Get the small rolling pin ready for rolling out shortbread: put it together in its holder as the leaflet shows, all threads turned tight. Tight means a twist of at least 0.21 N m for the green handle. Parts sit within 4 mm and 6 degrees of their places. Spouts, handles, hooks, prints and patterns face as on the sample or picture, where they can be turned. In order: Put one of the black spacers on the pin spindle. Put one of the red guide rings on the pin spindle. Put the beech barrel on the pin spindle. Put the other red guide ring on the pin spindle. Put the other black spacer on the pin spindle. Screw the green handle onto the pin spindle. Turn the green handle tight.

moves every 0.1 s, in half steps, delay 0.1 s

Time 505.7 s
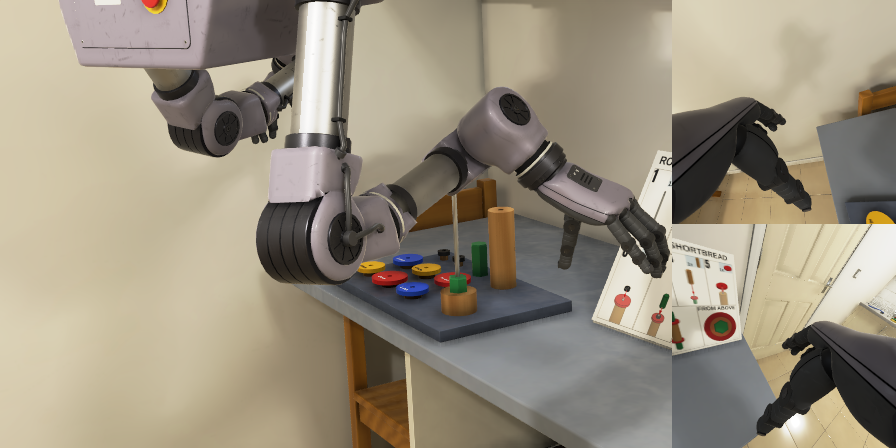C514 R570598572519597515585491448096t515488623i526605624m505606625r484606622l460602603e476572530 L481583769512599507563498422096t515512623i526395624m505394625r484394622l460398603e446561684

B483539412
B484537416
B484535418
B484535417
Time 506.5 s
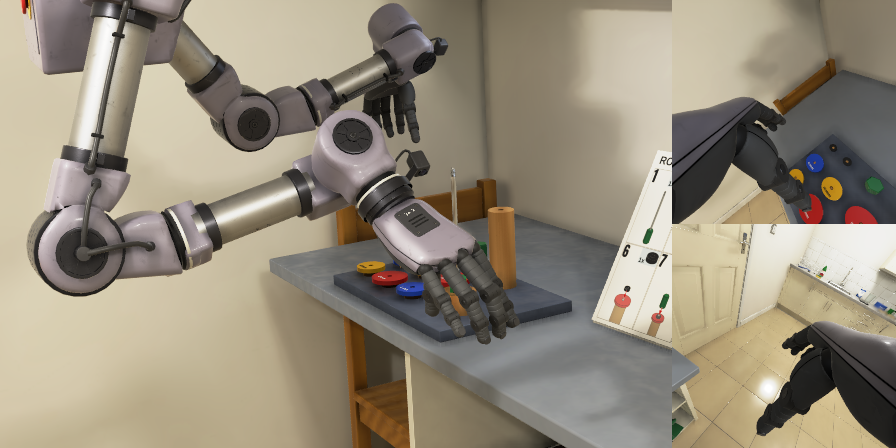C514 R518598536524597504551491414096t515488623i526605624m505606625r484606622l460602603e415572542 L532582751514599500519498402096t515512623i526395624m505394625r484394622l460398603e461561692

R502500500 B487529432
B487528436
B487527439
B488524443
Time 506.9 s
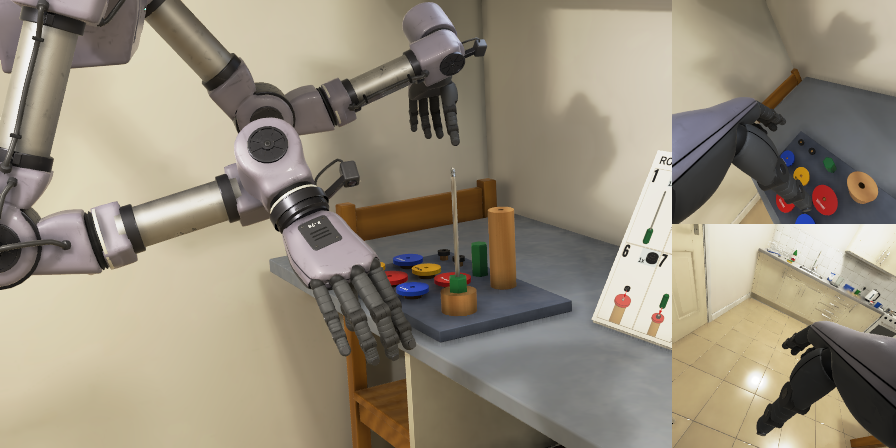C514 R494598529524597500534491406096t515488623i526605624m505606625r484606622l460602603e394572554 L549582738514599498500498400096t515512623i526395624m505394625r484394622l460398603e467561693

B489522446
B490520452
B491519456
B492517461
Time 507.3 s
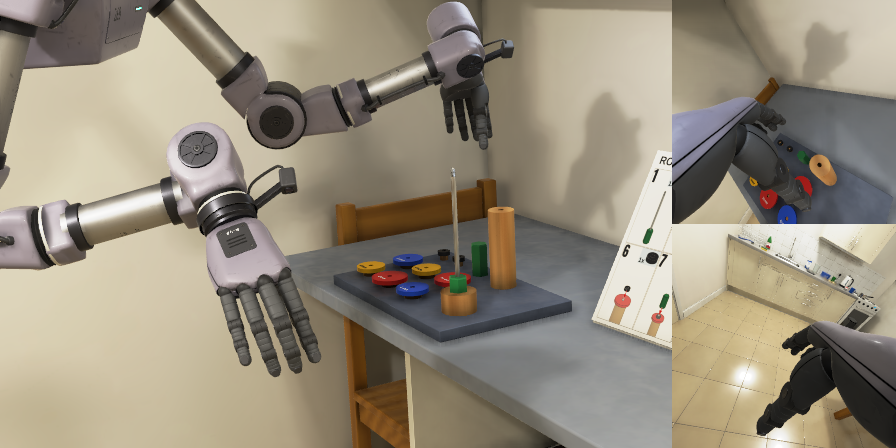C514 R477598526524597496521491403096t515488623i526605624m505606625r484606622l460602603e380572567 L558582726513599496487498401096t515512623i526395624m505394625r484394622l460398603e472561692

B493515465
B494512471
B495510476
B496508480
